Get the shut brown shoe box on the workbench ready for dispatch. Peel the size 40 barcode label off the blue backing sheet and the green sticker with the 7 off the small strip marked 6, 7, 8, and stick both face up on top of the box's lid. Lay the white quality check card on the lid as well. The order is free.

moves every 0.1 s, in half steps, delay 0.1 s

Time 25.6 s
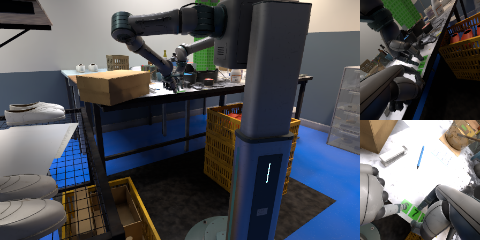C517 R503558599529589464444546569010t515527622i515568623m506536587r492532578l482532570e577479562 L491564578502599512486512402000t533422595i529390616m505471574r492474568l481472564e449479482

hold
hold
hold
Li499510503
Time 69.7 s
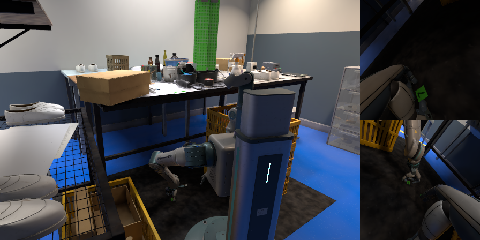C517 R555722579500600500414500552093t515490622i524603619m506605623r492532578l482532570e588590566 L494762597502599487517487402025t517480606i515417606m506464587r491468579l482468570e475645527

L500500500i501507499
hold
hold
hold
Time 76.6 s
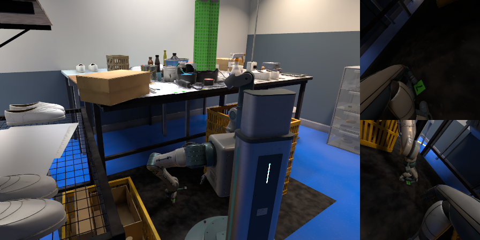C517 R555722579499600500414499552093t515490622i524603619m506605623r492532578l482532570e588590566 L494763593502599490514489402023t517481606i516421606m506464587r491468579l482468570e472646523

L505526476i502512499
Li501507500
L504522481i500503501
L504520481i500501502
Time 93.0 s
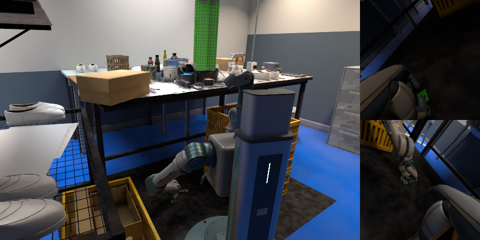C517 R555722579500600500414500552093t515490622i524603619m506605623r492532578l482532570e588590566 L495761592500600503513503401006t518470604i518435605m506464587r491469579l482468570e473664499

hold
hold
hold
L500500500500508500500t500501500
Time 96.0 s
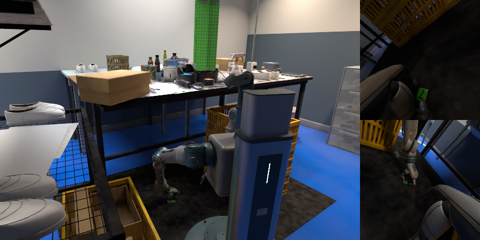C517 R555722579500600500414500552093t515490622i524603619m506605623r492532578l482532570e588590566 L494763592502600502435503424018t517478605i517427605m506464587r491469579l482468570e479643532

L500506500
L500510500
L500510500
L500500500
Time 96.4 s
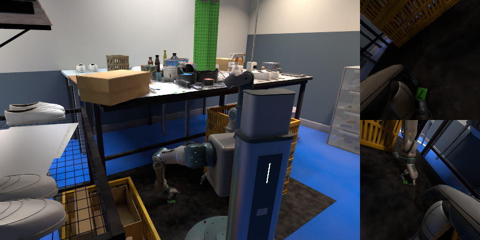C517 R555722579500600500414499552093t515490622i524603619m506605623r492532578l482532570e588590566 L494764593502600502435503424018t517478604i517427605m506464587r491469579l482468570e480644532

Lt499500500i499500500
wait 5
L500502500
L500504500
L500506500i500499501
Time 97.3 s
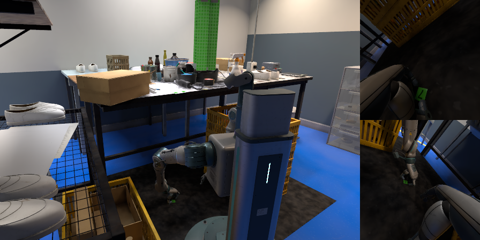C517 R555722579500600500414500552093t515490622i524603619m506605623r492532578l482532570e588590566 L494764593502600502435503424018t517478604i517427605m506464587r491469579l482468570e480643532

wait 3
Li499499501
hold
hold
L500504497500496500500
L500502497499486502500
L501502498499478502500
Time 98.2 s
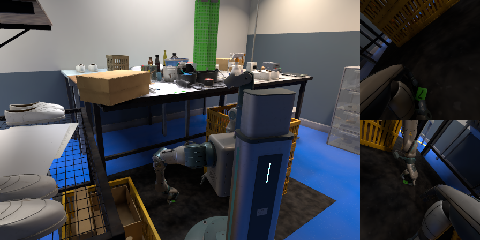C517 R555722579500600500414500552093t515490622i524603619m506605623r492532578l482532570e588590566 L494764593502600502437503422017t516478604i517427605m506464587r491469579l482468570e479643531

Li499498501
L500504497500496500500
hold
hold
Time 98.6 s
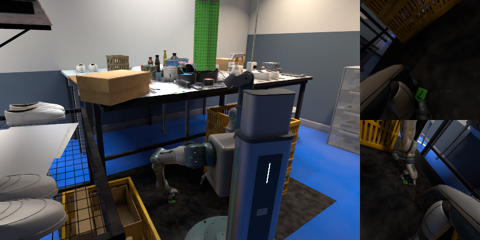C517 R555722579500600500414499552093t515490622i524603619m506605623r492532578l482532570e588590566 L494764592502600502444503417018t516478604i517427605m506464587r491469579l482468570e477643530

hold
Lt501499500i499500500
Lt501497499i501503499m500501498r500500497l500500499
Lt501495499i501505499m500502496r501501496l501501496
Lt500496499m500502496
L500504500t500497499i500504499m500502496r500501496l502501496
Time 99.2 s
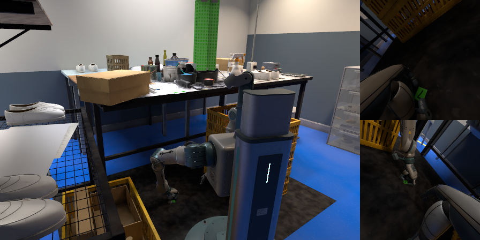C517 R555722579500600500414500552093t515490622i524603619m506605623r492532578l482532570e588590566 L494764592501600502444503417013t517475604i517429604m507465584r491469576l482469567e477643530

Lt500498500i500503500m500502496r500501496l501500496
L498500499t500498500i500503500m500502496r500501496l501500496
Lm500501496r500501496l501500497
L500500500t500498500i500503500m500501496r500501496l501500497
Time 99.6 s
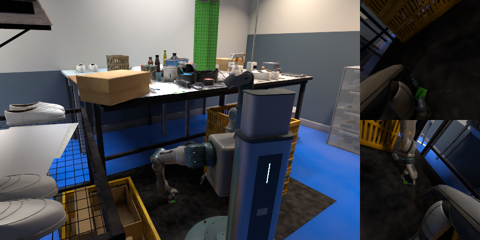C517 R555722579500600500414500552093t515490622i524603619m506605623r492532578l482532570e588590566 L494764592501600502444502417006t517472603i518433604m507468579r492471571l483469562e477643530

Lt500497500m500501496r500501496
Li500502500m500500497r500501496l500500498
Lt500505501i499494502m500498506r500499504l499499506
L500496500i499493502
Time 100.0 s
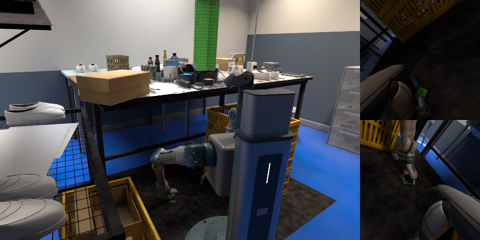C517 R555722579500600500414500552093t515490622i524603619m506605623r492532578l482532570e588590566 L494764592501600502444502417003t517469603i518435604m507468575r492472568l483469559e477643530

L500490500i499492502r500499505
L500482500t500502500i500497500m500499503r500499503
L500474500i500501500m500497505r500499503l500500502
L500464500l500499502
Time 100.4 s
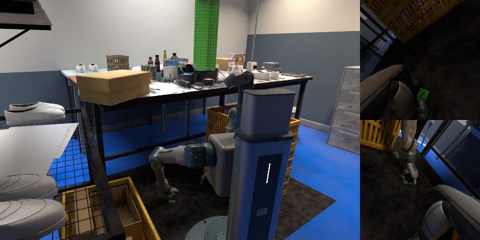C517 R555722579500600500414500552093t515490622i524603619m506605623r492532578l482532570e588590566 L494760592501600502444502417013t517475604i517428606m507466583r492470575l482468566e474639529

L500464500i500502500r499499503l500499505
L500480500
Ll500500502
Ll500500501
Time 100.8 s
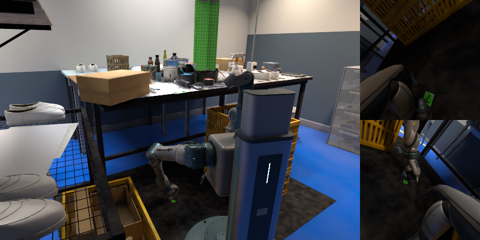C517 R555722579500600500414500552093t515490622i524603619m506605623r492532578l482532570e588590566 L494756592501600502444502417014t517475604i517430606m507464587r491469579l482468570e472635529

hold
Li500499501
Lt501504504i499494507
Lt501514513i498482513
Lt499526517i498473512
Lt498528514i499477507
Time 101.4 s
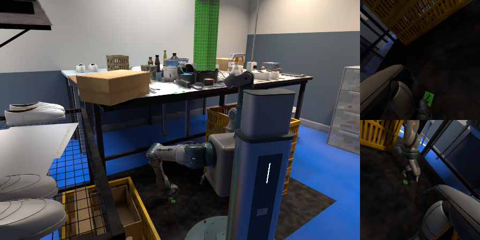C517 R555722579500600500414500552093t515490622i524603619m506605623r492532578l482532570e588590566 L494756592501600502444502417021t518479609i516423613m507463587r491469579l482468570e472635529

Lt497522506
Lt501512501i501493499
Lt501505500
Lt500502500
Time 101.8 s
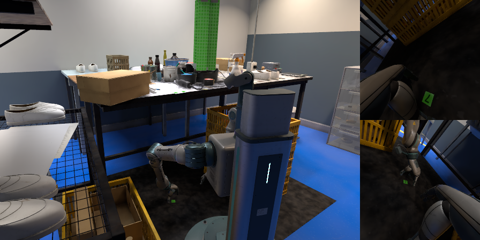C517 R555722579500600500414500552093t515490622i524603619m506605623r492532578l482532570e588590566 L494756592501600502444502417063t517509622i515399619m507463587r491469579l482468570e472635529

Lt498490500i500509503
Lt498488500i499511503
Li499511503
Lt499490499i499511502
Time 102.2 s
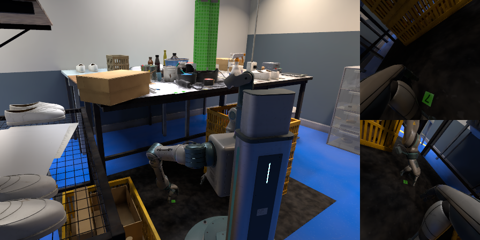C517 R555722579500600500414500552093t515490622i524603619m506605623r492532578l482532570e588590566 L494756592501600502444502417050t515500622i515406621m507463587r491469579l482468570e472635529

Lt500490499i500512501
Lt500490500i500512501
Lt500492500i500512500
Lt500494500i500514500
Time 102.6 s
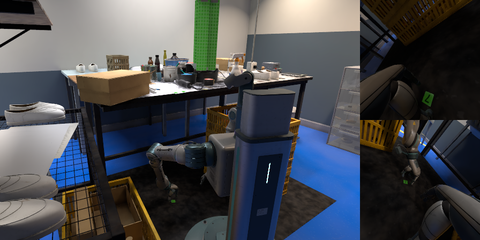C517 R555722579500600500414500552093t515490622i524603619m506605623r492532578l482532570e588590566 L494756592501600502444502417033t515489622i515420623m507463587r491469579l482468570e472635529

Lt500495500i500512500
Lt500494500i501511499
Lt500493500i500505500
Lt500492500i500504500
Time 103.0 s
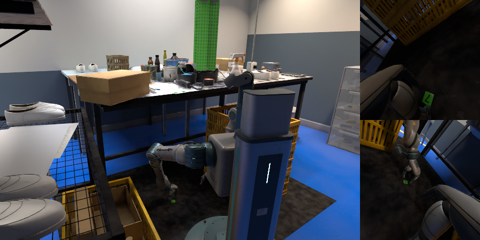C517 R555722579500600500414500552093t515490622i524603619m506605623r492532578l482532570e588590566 L494756592501600502444502417020t515483622i515433623m507463587r491469579l482468570e472635529

Lt500492500i500501500
Lt500489500i500502500
Lt501493499i501507499m500501499r500500498
Lt500498500i500501500m499500500r500500499
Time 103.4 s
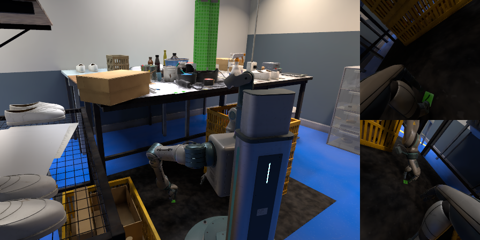C517 R555722579500600500414500552093t515490622i524603619m506605623r492532578l482532570e588590566 L494756592501600502444502417009t515474622i516436622m507463587r491469579l482468570e472635529

Lt500494498i501506499
Lt500498500i500497500m500500501
hold
Lt500500501
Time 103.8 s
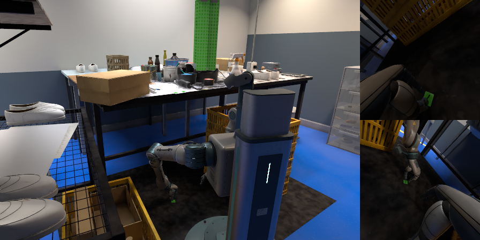C517 R555722579500600500414500552093t515490622i524603619m506605623r492532578l482532570e588590566 L494756592501600502444502417000t515467621i516440622m506464587r491469578l482468570e472635529

hold
hold
L500500500500492500500
L502502501500484500500t500501500i500499500
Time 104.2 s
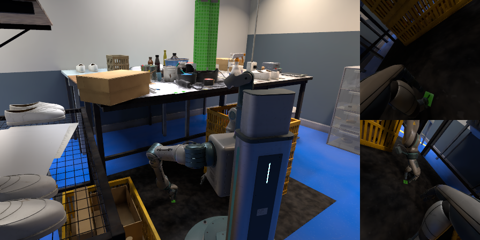C517 R555722579500600500414500552093t515490622i524603619m506605623r492532578l482532570e588590566 L494756592501600502446502416002t515467622i516438622m506464587r491469578l482468570e471635528

L503506500497476500500
L504506501497470500500t500502500i500498500
L504504501497468500500e473562420
L494502501497470500500t500502500i499498500
